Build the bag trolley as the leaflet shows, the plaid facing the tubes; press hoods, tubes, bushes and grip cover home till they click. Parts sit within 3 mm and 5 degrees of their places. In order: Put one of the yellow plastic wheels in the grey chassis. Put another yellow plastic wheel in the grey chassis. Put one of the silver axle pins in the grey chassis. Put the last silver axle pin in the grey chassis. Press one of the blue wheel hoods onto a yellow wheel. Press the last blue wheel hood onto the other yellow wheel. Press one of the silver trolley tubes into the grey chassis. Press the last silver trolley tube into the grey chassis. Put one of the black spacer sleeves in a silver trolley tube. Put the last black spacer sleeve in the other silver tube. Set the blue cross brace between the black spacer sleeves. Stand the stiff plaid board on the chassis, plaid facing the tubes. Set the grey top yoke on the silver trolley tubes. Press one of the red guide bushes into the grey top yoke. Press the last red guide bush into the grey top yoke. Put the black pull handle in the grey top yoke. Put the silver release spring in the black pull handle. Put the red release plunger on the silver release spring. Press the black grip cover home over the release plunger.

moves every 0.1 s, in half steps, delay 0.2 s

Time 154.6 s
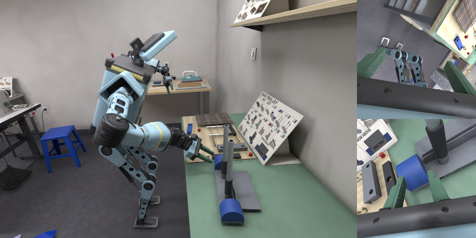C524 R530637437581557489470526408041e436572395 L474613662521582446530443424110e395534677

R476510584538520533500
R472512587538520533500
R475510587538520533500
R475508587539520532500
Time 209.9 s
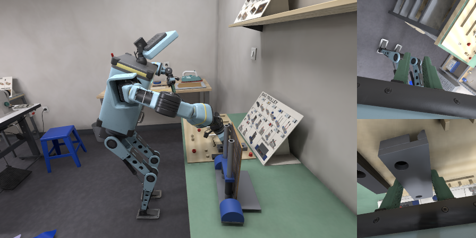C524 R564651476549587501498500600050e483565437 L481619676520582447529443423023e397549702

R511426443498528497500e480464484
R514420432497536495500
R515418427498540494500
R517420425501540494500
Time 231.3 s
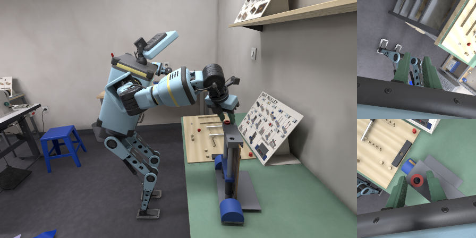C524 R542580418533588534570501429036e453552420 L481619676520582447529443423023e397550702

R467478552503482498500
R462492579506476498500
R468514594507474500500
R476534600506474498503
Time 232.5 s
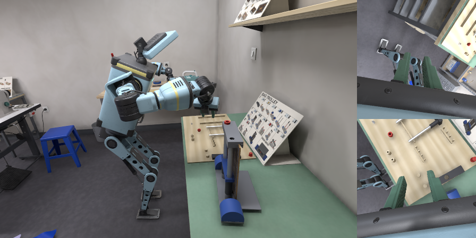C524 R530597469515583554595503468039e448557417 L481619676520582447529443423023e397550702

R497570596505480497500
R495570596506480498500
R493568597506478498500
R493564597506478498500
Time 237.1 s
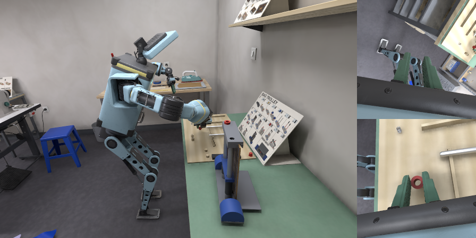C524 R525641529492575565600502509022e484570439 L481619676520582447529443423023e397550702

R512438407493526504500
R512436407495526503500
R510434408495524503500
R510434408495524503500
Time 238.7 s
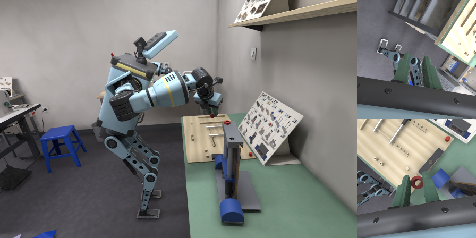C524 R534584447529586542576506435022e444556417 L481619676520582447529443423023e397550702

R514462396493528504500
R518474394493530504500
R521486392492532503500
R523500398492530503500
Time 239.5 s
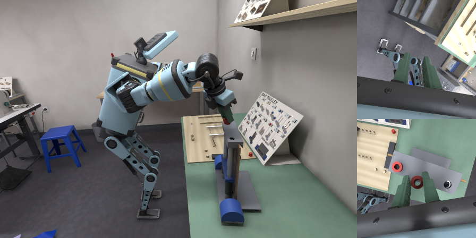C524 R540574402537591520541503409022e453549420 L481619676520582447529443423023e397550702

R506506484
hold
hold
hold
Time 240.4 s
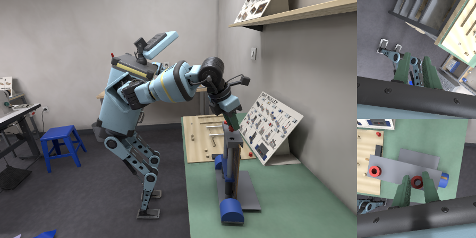C524 R542576393538591513533500406022e457547422 L481619676520582447529443423023e397550702

R500516488
R501512497
R503508501
R504504502
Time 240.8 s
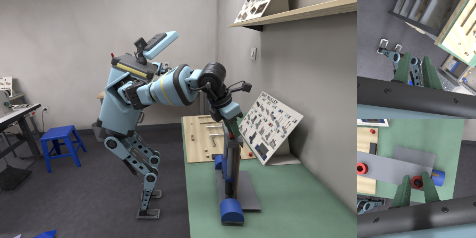C524 R541579388537592513533500405022e459548423 L481619676520582447529443423023e397550702

R504504502
R506504501
R506502501502500496500
R506500501504500491500
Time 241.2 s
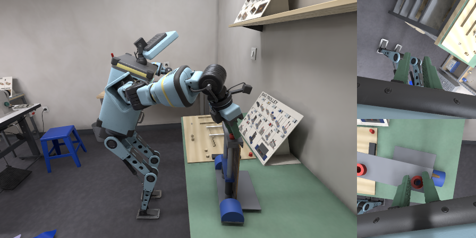C524 R541581388537592513533500405022e459548423 L481619676520582447529443423023e397550702

R502500499507500481500
R500500500509498473500
R497500499511498469500
R494500499511500469500
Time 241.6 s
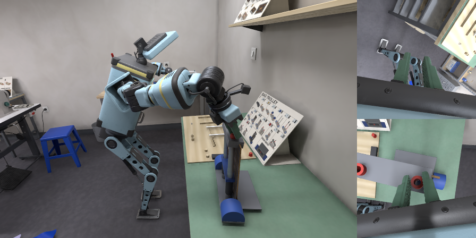C524 R542581388544589515532500405022e456550421 L481619676520582447529443423023e397550702

R494502499508500479500
R496504498504500488500
R499506498
R497508499
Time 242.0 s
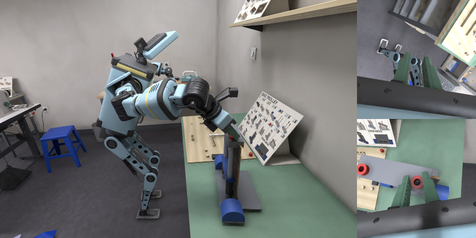C524 R541581388561577521533500406022e445556417 L481619676520582447529443423023e397550702

R499512498
R499514498
hold
hold
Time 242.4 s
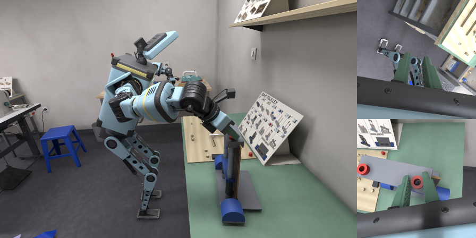C524 R541581388563575522533500406022e443557416 L481619676520582447529443423023e397550702

R498510497
R498504497
R499500498
R499496498
hold
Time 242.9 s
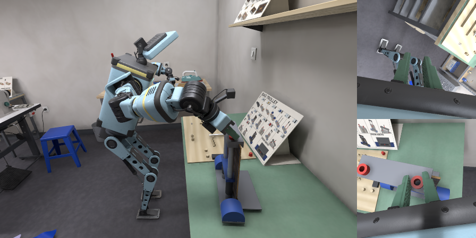C524 R541581388563575522533500406022e443557416 L481619676520582447529443423023e397550702

R500496500
hold
hold
R499502498
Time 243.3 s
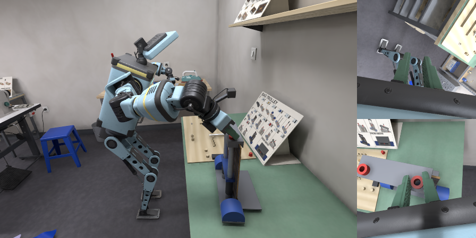C524 R541581388562575521533500406022e444557416 L481619676520582447529443423023e397550702

R499506498502500499515
hold
hold
hold
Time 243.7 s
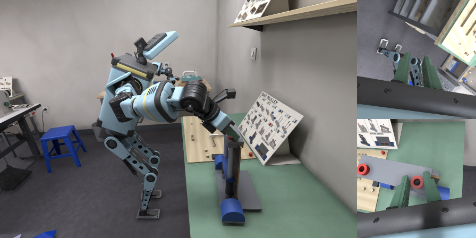C524 R540581388562575522533500406033e444557416 L481619676520582447529443423023e397550702

hold
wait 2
R493492497
R485482495498498501500
R487476499493492500500
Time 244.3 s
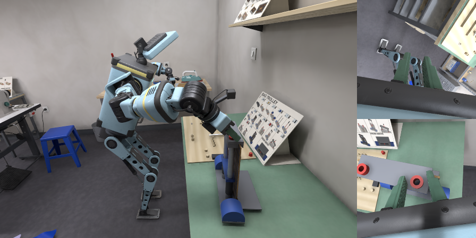C524 R540581388562575522533500406037e443557416 L481619676520582447529443423023e397550702

R497478507488484500500
R514484517479474501500
R526488526469464500500
R532490532465454501500e539474516
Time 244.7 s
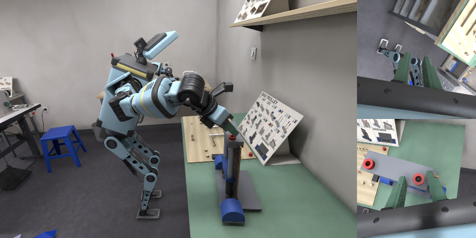C524 R539576388560577522541494409037e444556417 L481619676520582447529443423023e397550702

R536490534462450500500
R537492536461448501500
R535500537461446501500
R534500538465446501500
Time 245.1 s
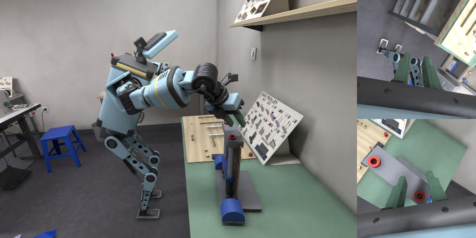C524 R546574395552583521570473434037e452551419 L481619676520582447529443423023e397549702

R533502541466444503500
R532504539466444503500
R533508541468444502500e538484526
R531512542468444502500
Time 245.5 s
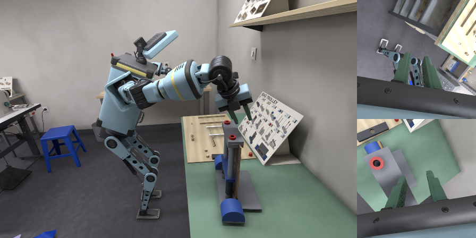C524 R554574404542589518590462477037e462548424 L481619676520582447529443423023e397550702

R529512541471442502500
R527516542472442504500
R527518542472442504496
R526518545474442504500
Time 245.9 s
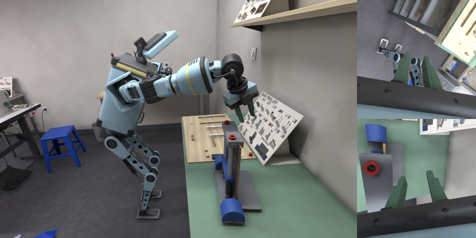C524 R560577412534593513589464527037e471545430 L481619676520582447529443423023e397550702

R525520543477442505500
R523524544477442505500e534498528
R523526544475442506500e528496529
R522524545478440507500
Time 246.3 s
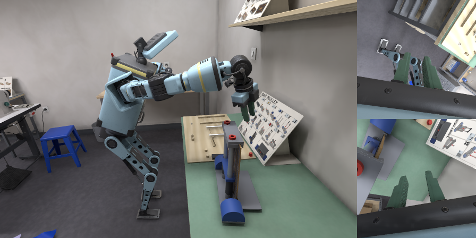C524 R566581422525596509568476569033e479545436 L481619676520582447529443423023e397550702

R520526546480438506500
R518530548481440507500
R518532548482440509500
R517532549482440509500
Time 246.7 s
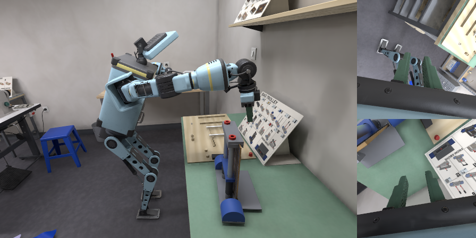C524 R571587432518598503531492595033e485545442 L481619676520582447529443423023e397550702

R516532547482440509500
R514534548485440510500e525506532
R512534549485440510500e525502532
R511534547486442511500
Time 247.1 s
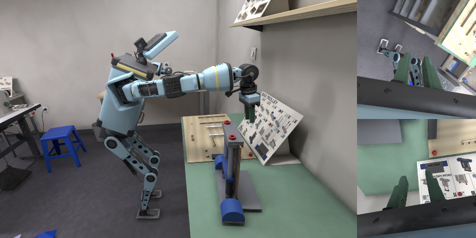C524 R575594443511599496485505599033e492548449 L481619676520582447529443423023e397550702

R511534550488442510500
R508538550489440512500
R508534550489440512500
R506536551488442515500
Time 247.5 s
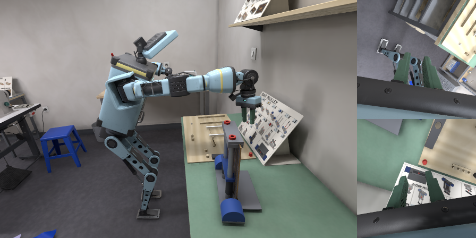C524 R577602453506599490442511581033e497550456 L481619676520582447529443423023e397549702

R506536551490442514500
R504538552490440514500
R504536552491440515500
R502536551491442515500e518510539
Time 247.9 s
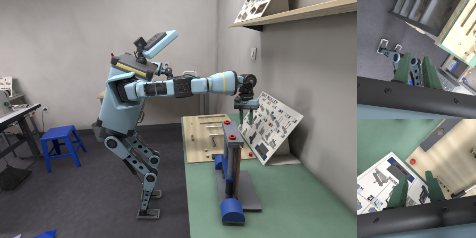C524 R578610464501599484412508546033e501553464 L481619676520582447529443423023e397549702

R500536552491442515500
R498536553492442517500
R498534553493440519500
R496536553493442519500
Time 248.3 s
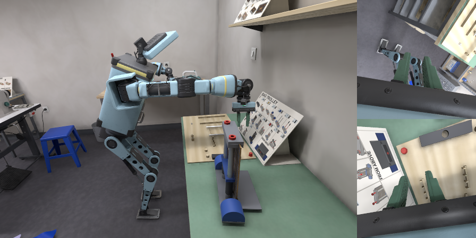C524 R579618476498597477400498502033e505557472 L481619676520582447529443423023e397550702

R494536554495442518500
R494534554495442518500
R492532555494442520500
R491532553494444520500e507514548
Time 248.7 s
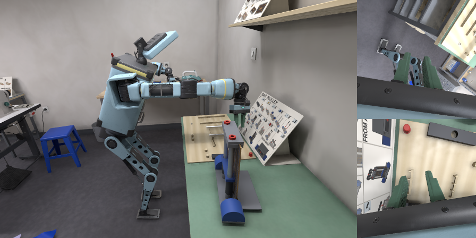C524 R578626488496596471410484459033e507561480 L481619676520582447529443423023e397550702

R491534556494442520500e506514546
R489530554494442520500e504516543
R485530555495442522500e504518543
R485526555495444522500e501516542
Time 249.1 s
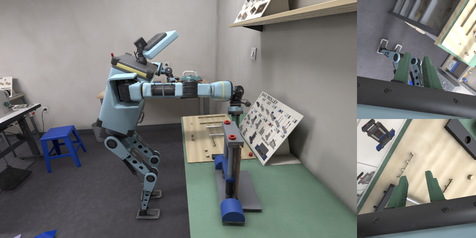C524 R576633500495594465440469426033e509565490 L481619676520582447529443423023e397550702

R485526555495446522500
R485524547497452521500
R488518541496460517500
R492514529498472511500
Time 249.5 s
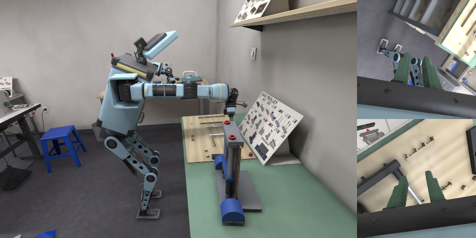C524 R573639512495591460481460411033e509569500 L481619676520582447529443423023e397550702

R496508517500482507500
R497504507
R498502501500498500500
R500500500
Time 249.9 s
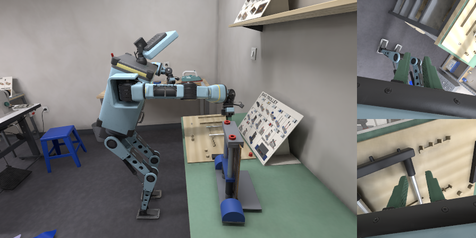C524 R571642517496591458502458409033e508571505 L481619676520582447529443423023e397550702

hold
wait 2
R501510497
R504524495
R505538492499500503500
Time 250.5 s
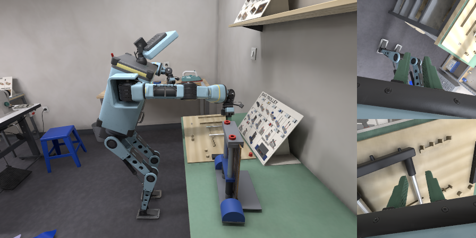C524 R571642517496591458502458409033e508571505 L481619676520582447529443423023e397550702

R505544492
R501540494
R500528496
R501514497
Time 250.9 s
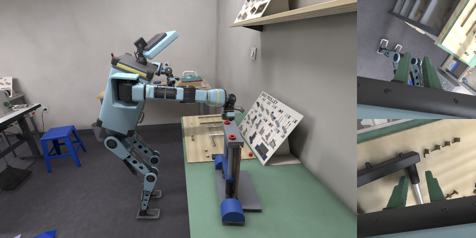C524 R572650516494590458503458409033e507577510 L481619676520582447529443423023e397550702

R501508497500500500467
hold
hold
hold
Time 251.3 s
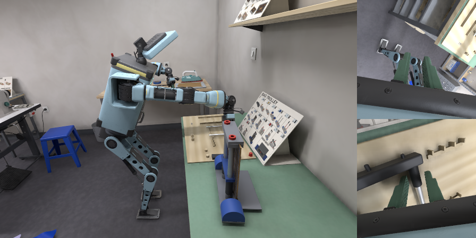C524 R572652516495591458503458409023e506580512 L481619676520582447529443423023e397550702

hold
hold
R500490500
R499478498
R497462492504500500500
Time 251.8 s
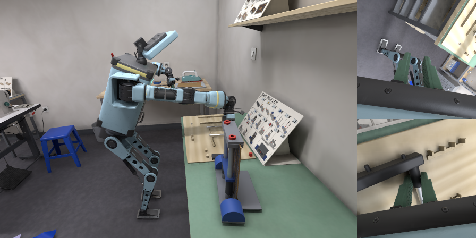C524 R572652515495590458502458409017e506580512 L481619676520582447529443423023e397550702

R491454482508504502500e514452432
R485448465515508505500e508446412
R477446448520512506500e501448390
R472438437527514504500e490448373
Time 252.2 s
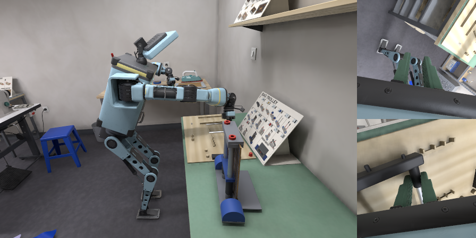C524 R571646513494591460502460408017e508573502 L481619676520582447529443423023e397550702

R470432431528516503500e475450371
R468428428528518499500
R470428427526520496500
R473428427524520489500
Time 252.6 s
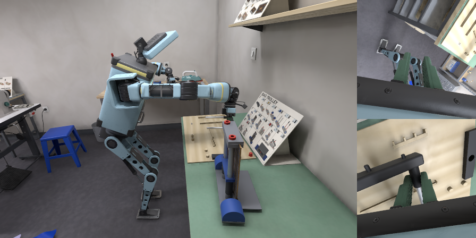C524 R565632500489597477493476403017e506562476 L481619676520582447529443423023e397550702

R473428427522520486500
R474426426518522484500
R477428427514522481500e427472416
R476430425509520477500 L500500500
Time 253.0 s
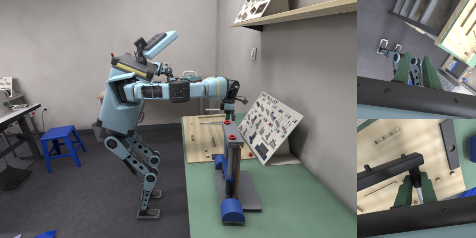C524 R559617485495600496477495403017e494555451 L481619676520582446529443423023e397550702

R475428423507520474500
R477428422503520472500
R479430423501520471500
R479430423495518470500
